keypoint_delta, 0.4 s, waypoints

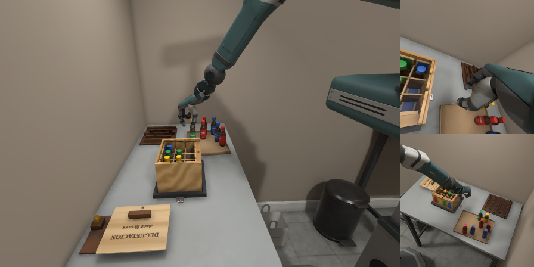R -54 299 738, 0 100 0, -85 0 52, 14, tips 15 26 124, 15 67 126, 7 44 74. Base. Camera 1254, 0 42 91, 100 1 0

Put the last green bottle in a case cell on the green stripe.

R522518638492499499506499503t500500500i499499500m500500500 B500500500
